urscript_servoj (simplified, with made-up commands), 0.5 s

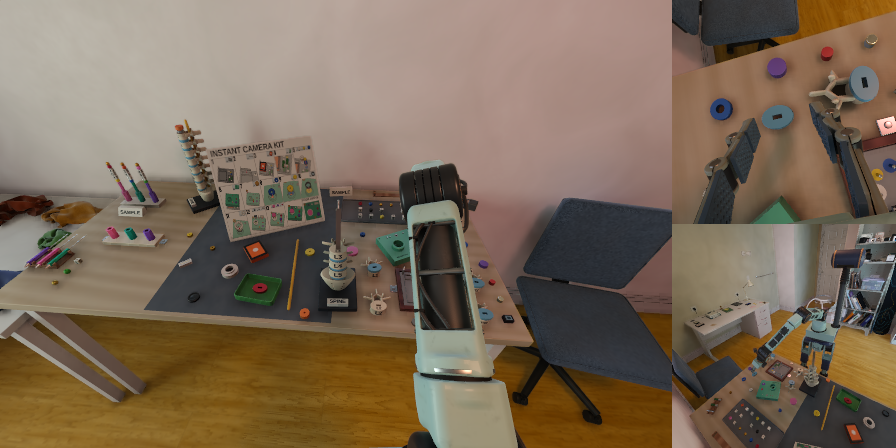R joints 3 63 -23 61 -14 56 91, 638 -298 82, -7 -52 -85, -99 11 2, 61. Torso joints 442. Base. Camera 6 133 703, 77 -2 -63, -2 -100 0
servoj([0.0450, 1.0954, -0.3952, 1.0647, -0.2403, 0.9770, 1.5844])
rq_move(143)
set_torso([0.442])
set_base([0.000, 0.000, 0.0000])

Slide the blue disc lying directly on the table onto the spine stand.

servoj([0.0579, 1.1315, -0.3921, 1.0424, -0.2374, 0.9503, 1.5844])
